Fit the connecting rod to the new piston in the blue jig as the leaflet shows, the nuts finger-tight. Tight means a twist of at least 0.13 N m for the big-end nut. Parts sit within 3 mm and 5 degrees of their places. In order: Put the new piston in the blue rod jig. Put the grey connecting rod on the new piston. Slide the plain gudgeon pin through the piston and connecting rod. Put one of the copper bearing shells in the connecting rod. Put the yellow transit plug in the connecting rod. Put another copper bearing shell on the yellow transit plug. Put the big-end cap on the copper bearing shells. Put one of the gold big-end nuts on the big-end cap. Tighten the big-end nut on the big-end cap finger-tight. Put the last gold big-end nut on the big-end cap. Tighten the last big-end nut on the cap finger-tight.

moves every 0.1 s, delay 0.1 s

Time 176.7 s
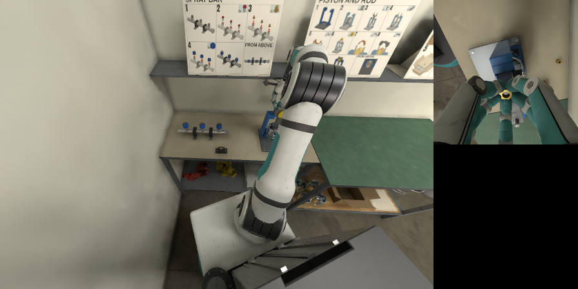C553 R585625414500600500595500532014t500486647i514495647m510513646r492512647l487496647e550542320

R500498499501495501500t500499500i501500500m500501500r499500500l499500500
R500498499500491500500m500501500r499500500
R500498499500478500500t500499499i501500499m500501499r500501499l499500499
R500499499500462500500t500499499m501501499r500501499l499500499
R500499499500452500500t500496500i503499500m503503500r498504500l496499500
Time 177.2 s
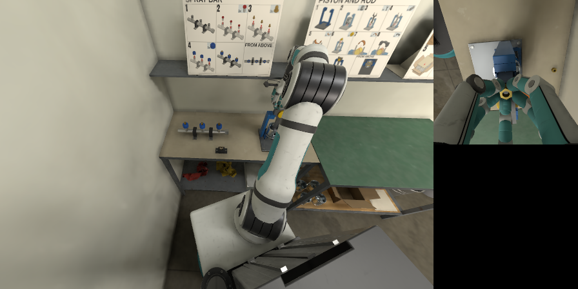C553 R585625414500600500579500561018t500484646i516494647m510514646r490514647l484495646e550542321

R499499499500448500500m502502500r498504500l496499500
R499499499500448500500i503499500r498503500
R500499499500448500500
R500499499500448500500m500500501
R500499499500448500500
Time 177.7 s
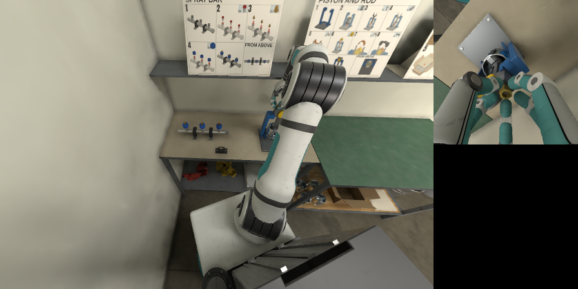C553 R585625414500600500504500600025t500480647i519493647m512516646r488517647l481494646e550543321

R500499499500448500500
R500499499500448500500r500499500
R500499498500448500500t500499500
R500499498500448500500
R499499499501448500500
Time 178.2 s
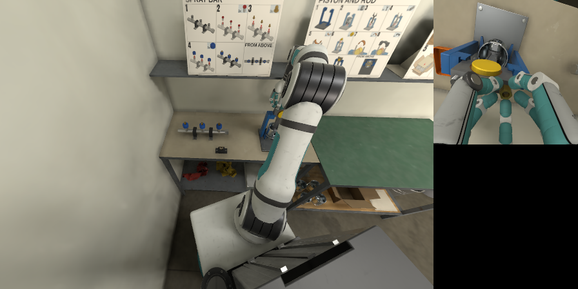C553 R585625414500600499420500560025t500480647i519493647m512516647r488517647l480494646e550543321

R499499499501448500500
R500499499500448500500
R500499499500448500500
R500499499500448500500
R500499499500448500500
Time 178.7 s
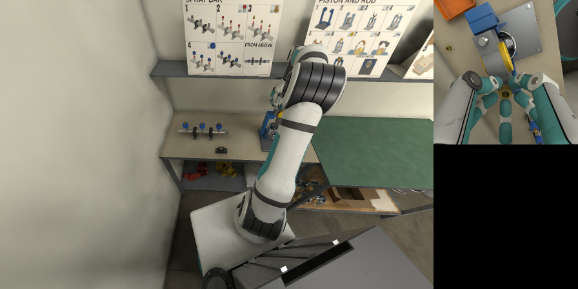C553 R585625414500600500408500460025t500479647i519493647m512516647r488516647l480494646e550543321

R500499499500454500500
R500499499500474500500
hold
R500499498501499500500
hold
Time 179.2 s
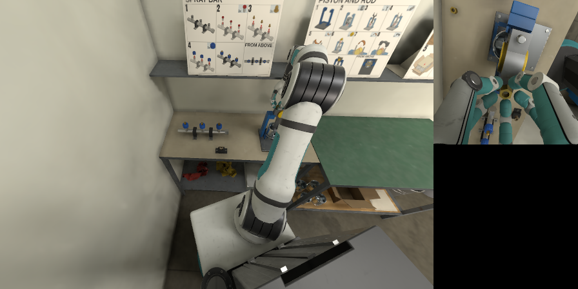C553 R585625414500600500433500425025t500479647i519493647m512516647r488516647l480494646e550543321

R499499499500500500500
R499499499
R500499499
R500499499500501500500t500502500i498501500m498498500r502497500l502500501
R500499499500503500500t500505500i495502500m496496500r504495500l504501501
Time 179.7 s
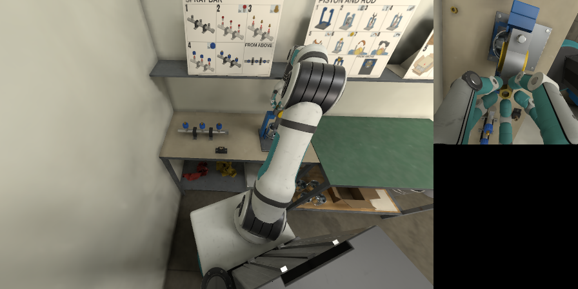C553 R585625414500600500433500425025t500479647i519493647m512516647r488516647l481494646e550543321

R499500499501505500500t500505500m496496500l505501500
R499499499501507500500t500505500i495502500m496495500r504495500l506502500
R500499499500514500500t500501500i499501499m499498499r502498499l502501499
R500499499500530500500t500504498i495502497m497495497r504494496l506502497
R500500499500545500500t500507496i490503494m494492494r506490493l510503494
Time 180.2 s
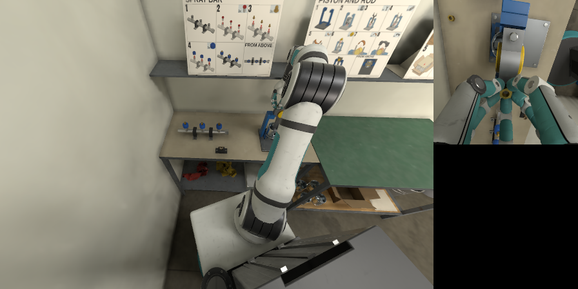C553 R585625415500600500416500446015t500484647i515495647m509512647r492513648l485495647e550543321

R500499499500551500500t500509495i488504493m492490493r507488492l512503493
R500499499500552500500m492491493
R500499499500552500500i490504494r506489493
R500498499500552500500
R500498499500552500500m493492494
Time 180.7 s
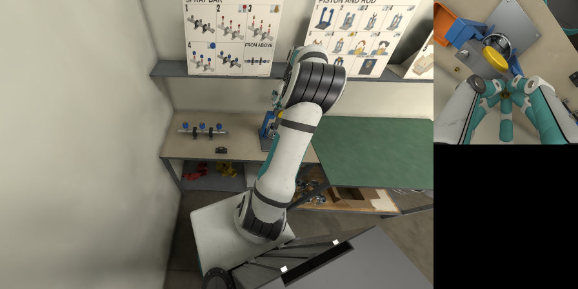C553 R585626415500600500404500528013t500485646i514495646m509511646r493512647l485496646e550543321

R500498498500552500500
R500498498500552500500
R500499498500552500500r505488493l512502493
R500499499500552500500
R499498499500552500500
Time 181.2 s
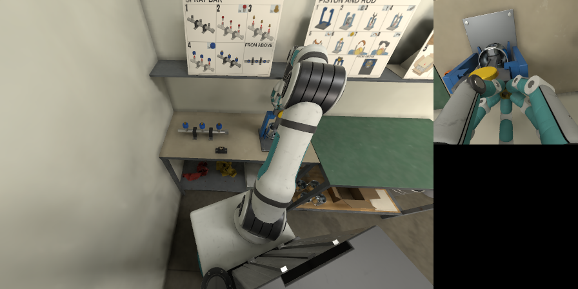C553 R585626414500600500469500595013t500485646i514495646m508511646r492512647l485495646e550543321

R499498498500552500500
R499498498500552500500
R499498498500552500500
R499498499500552500500
R499498499501552500500
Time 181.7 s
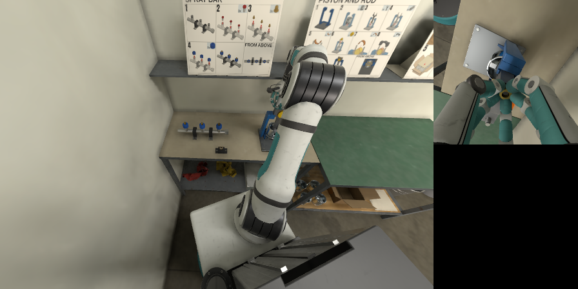C553 R585626414500600500560500580013t500485646i514496646m508511646r492512647l485495646e550543321

R499498498501551500500
R499498498500535500500
R499498499500514500500
R499498499500503500500
Rt500508495i491502495m493492494r505488492l512503493
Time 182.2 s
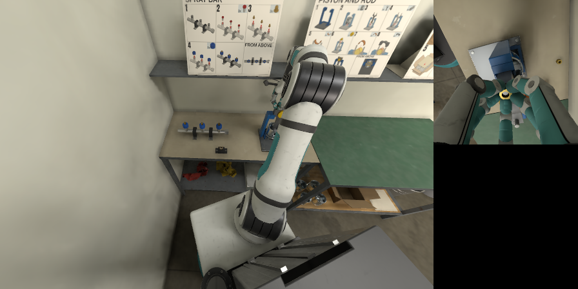C553 R585626414500600500595500531013t500485646i514496646m508511646r492512647l485495646e550543321

hold
Rt500507496i492502496m494493495r504489494l510503494
R499498499501499500500t500503499i497501498m498497498r502495498l504501498
R499497499501497500500t500500501i501500500m501500500r500500501l500499500
R499497498500494500500t500499500m501500500
R499498499500490500500i501500500m501500500r500500499l500500499
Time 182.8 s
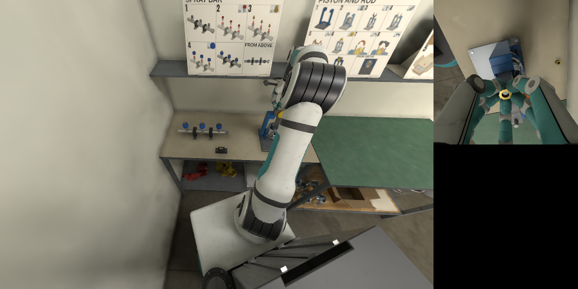C553 R585625415500600500594500535016t500484647i515495646m509513647r491513648l484494647e550543321

R499499499500475500500t500499500m500501500r500500499l499500500
R500499499500459501500t500498500i502499500m501502500r499501499l498500500
R500499498500450500500t500497500i503499500m502503499r499503499l497499500
R500499498500448500500r499503499
R500499499500448500500r499502500l499500500
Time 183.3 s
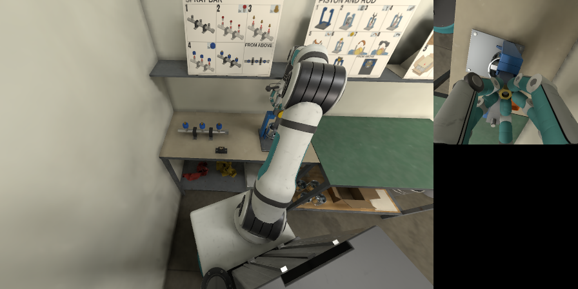C553 R585625414500600500547500588022t500481647i517495646m510515646r490515646l481493647e550543321

R500499499500448500500r498502500
R500499499500448500500i501499500m501501501r499501500
R500499499500448500500
R500499499500448500500i501499501
R500499499500448500500
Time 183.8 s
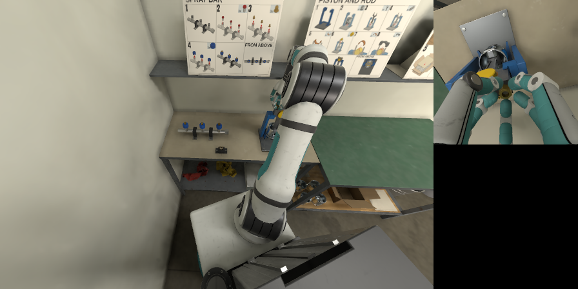C553 R585625415500600500463500593024t500480647i519494646m512517647r488517646l481494647e550543321

R499499499500448500500
R499499499500448500500
R500499499500448500500
R500499498500448500500
R500499498500448500500
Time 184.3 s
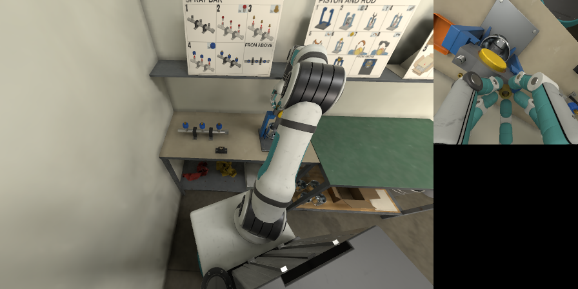C553 R585625415500600499402500522024t500480647i519493647m512517647r488517646l481494647e550543321

R500499499501448500500
R500499499501448500500
R500499499500448500500
R500499499500457500500
R500499499500478500500
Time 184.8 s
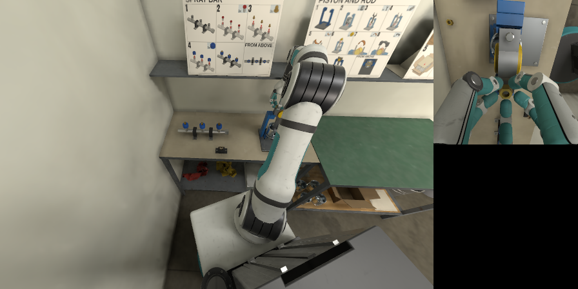C553 R585625415500600500430500429024t500480647i519493647m512517647r488517646l481494647e550543321

R500498498500494500500
hold
R499499499
R500500499500501500500t500503500i497501500m498497500r501498500l503501500
R500500499501503500500t500505500i495502500m497496500r502496500l505502500
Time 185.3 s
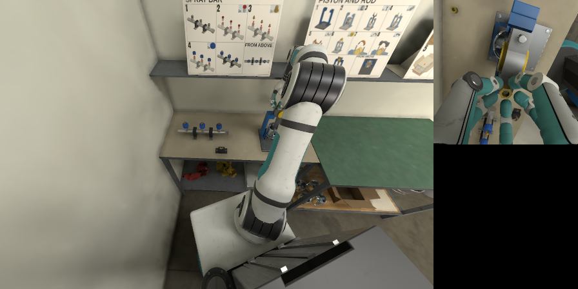C553 R585625415500600499434500425024t500481647i519494647m511516647r488517646l481494647e550543321

R500500498501506500500t500505500i495502500m497496500
R500499498500508500500t500505500i494502500m497495500r503496500l505502500
R500499499500517500500t500500499i499501499r503496500l504501500
R500500499500534500500t500503499i496502498m498497498r502498499l504501498
R499500498500547500500t500506497i491503495m495493495r504495496l508502495
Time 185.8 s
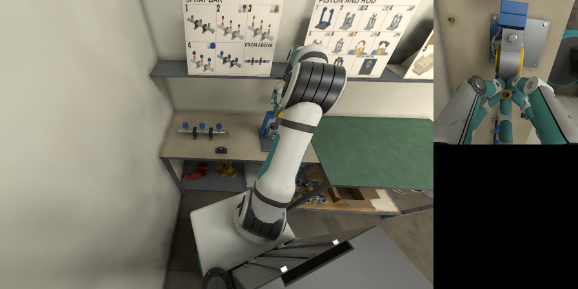C553 R585625415500600500419500441015t500484647i516495648m509513648r491512647l486496648e550543321

R500500498500551500500t500510495i486505492m492490492r506492493l512503492
R500499499500552500500r506491494
R500499499500552500500m493490493
R499499498500552500500m494489493
R499498498500552500500
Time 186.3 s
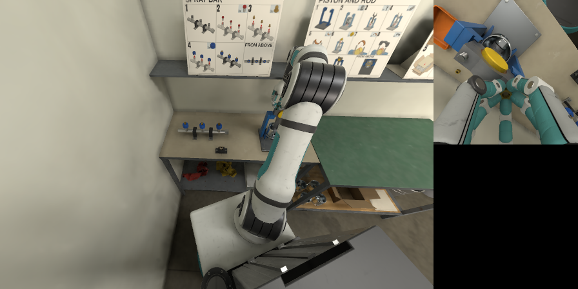C553 R585626414500600500405500532013t500485646i514495647m508512647r491512646l486496646e550543321

R500498499500552500500
R500499499500552500500
R500499499501552500500
R500498499500552500500
R500498499500553500500
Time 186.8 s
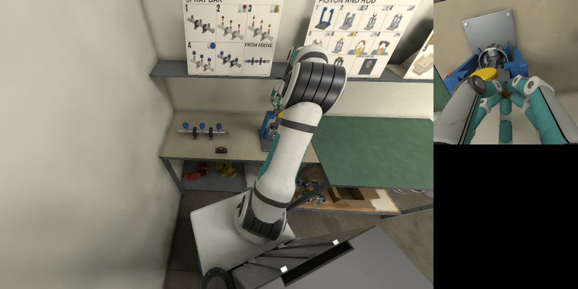C553 R585626414500600500481500598013t500485646i514495647m508512647r491512646l486496646e550543321

R500499499500553500500
R499498498500552500500
R500498499500552500500
R500499499500552500500i487503493l512501494
R500499498500552500500
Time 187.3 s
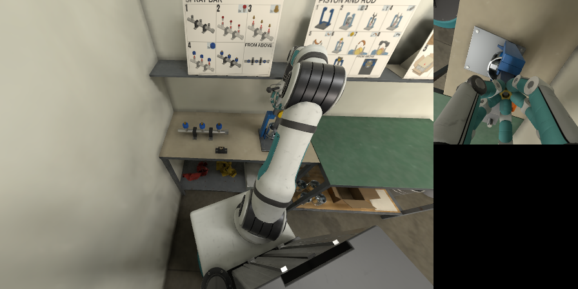C553 R585626414500600499564501577013t500485646i514495647m508512647r491512646l486496646e550543321

R500498498500548500500
R500498499500531499500
hold
hold
hold
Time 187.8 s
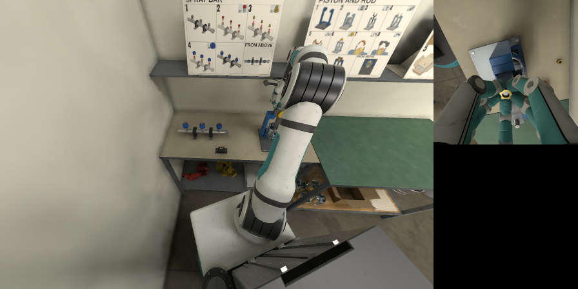C553 R585626414500600499595500531013t500485647i514495647m508512646r491511646l487496646e550543321

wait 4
R500497498501499500500t500504498i493502497m497494497r503496498l506501497
R500497498501498500500t500501500i499500500m500499500r501500500l501500500
R500497499501494500500t500499500i501500500m500501500r500501500l499500500
R500498499500487500500m500500499r499501499
R500498499500471500500t500499499i500500499m501500499l499500499
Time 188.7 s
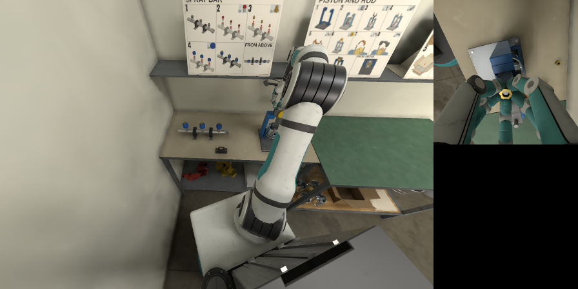C553 R585625414500600501593500538016t500484647i516494648m509514647r491513647l485495647e550542320

R499499499500457500500i501500499m501501499
R499499499500450500500t500496499i503498499m503503499r498503500l496499499
R499499499500448500500t500497500r498504500l496499500
R500499499500448500500i503499500m502502500r498503500
R500500499500448500500m501501501r499501501
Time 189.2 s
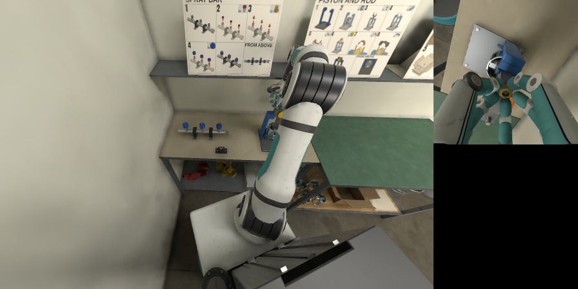C553 R585625415500600500535500594023t500480646i519493647m511516646r489516646l482494646e550543321

R500500499500448500500
R500499499500448500500
R500498498500448500500
R500499498500448500500
R500499499500448500500
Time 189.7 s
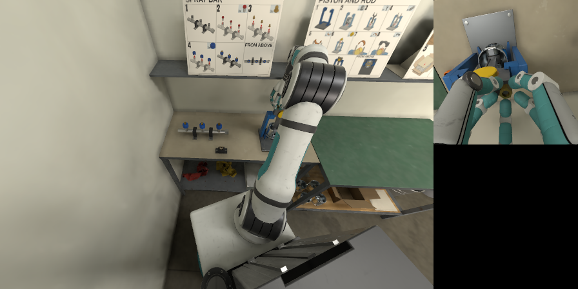C553 R585625414499600500443500582025t500480646i520493647m512517647r488516647l481494646e550543321

R500499499500448499500
R499499499500448499500
R499499499500448500500
R500499499500448500500
R500499499500448500500
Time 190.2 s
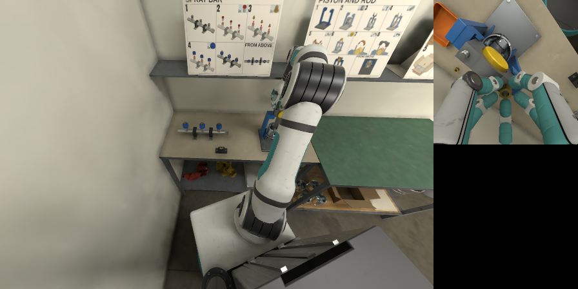C553 R585625415500600499400500499025t500480646i520493647m512517647r488516647l481494646e550543321

R500499498500448500500
R500499498500448500500
R500499499500462500500
R500499499500482500500
hold
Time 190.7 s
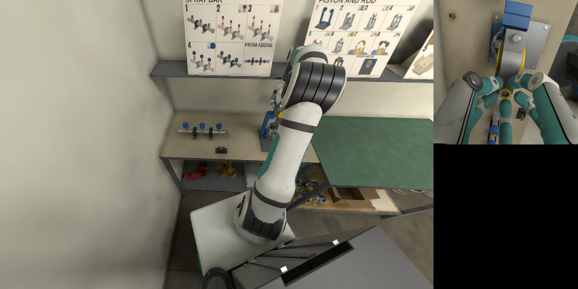C553 R585625415501600499432500426025t500480646i520493647m512517647r488516647l481494646e550543321

hold
Rm500499500
R500499499501503501500t500504500i496502500m498497500r503497500l503501500
R500500499501505501500t500505500i495502500m497496500r503496500l504501500
R500500499501507500500t500505500i495502500m497496500r503496500l505501500
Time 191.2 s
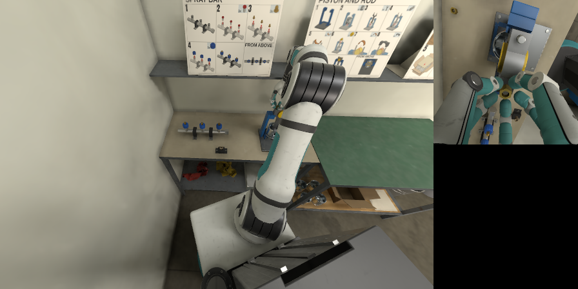C553 R585625414500600500432500427021t500482647i518494647m511515647r489515647l482494647e550543321

R499500499500511500500t500505500i494502500m497495500r503496500l505501500
R500499499500527500500t500501500i497501500m498498500r501499500l503501500
R500499499500543500500t500503498i495502497m496496497r503495497l504502497
R500500499500551500500t500507495i491503493m493492493r506490493l508503494
R500500499500552500500t500509495i489504493m492490492r508488492l511504493
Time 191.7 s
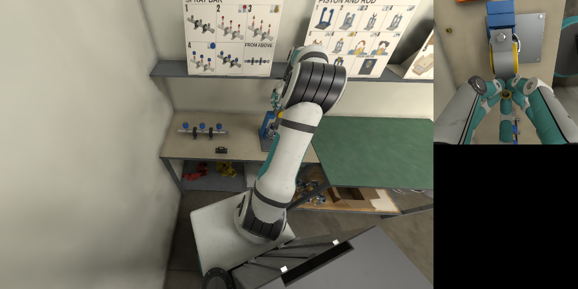C553 R585626414500600500409500459016t500485647i514495647m510512648r491514648l485495647e550543321

R500499499500552500500m492491493
R500498499500552500500t500507496i490504494
R500498499500552500500r507489493
R500498499500552500500
R500498499500552500500
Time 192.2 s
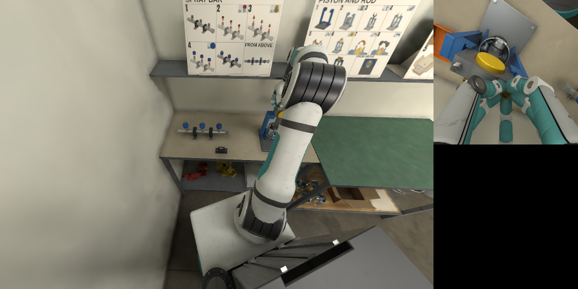C553 R585626414500600500420500560013t500486646i513495646m509511646r491513647l486495646e550543321

R500498499500552500500
R500498499500552499500m491492493r507488492
R500498499500552499500
R500498499500552500500
R500498499501552500500
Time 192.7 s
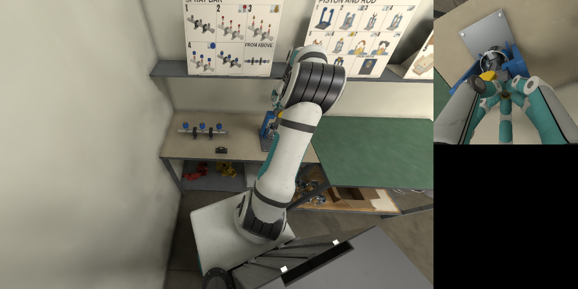C553 R585626414501600500503500600013t500486646i513495646m509511646r491512647l486495646e550543321

R500498499501552500500
R500498498500552500500t500508496i491505494m491493494r507489493
R500498499500552500500
R500498499500552500500
R500498498500539500500
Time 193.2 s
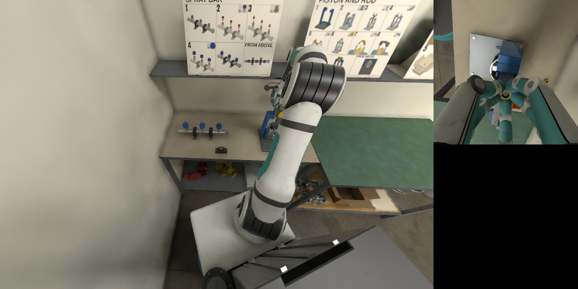C553 R585626414500600499584500554013t500486646i513495646m509512646r491512647l486495646e550543321

R500498498500518500500
Rt500506497i493504496m492494495r506490494l508503496
Rt500505497i494503497m493495496r505491494l507503496
Ri495503497m494496496r505492495l506503496
Rt500502499i497501499m497498499r502496498l503501499
R500497499501499500500t500501500i499500500m500499500r501500500l501500500
